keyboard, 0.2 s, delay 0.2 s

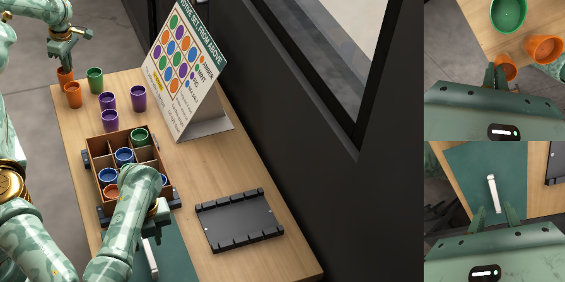R -130 1144 792, 1 100 0, 94 -1 33, 40. L -435 1186 1481, 1 100 0, -30 0 -95, 4. Base. Camera 1258, 1 71 70, 100 -2 0

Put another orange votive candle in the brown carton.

L> d6 r39 s8 x4
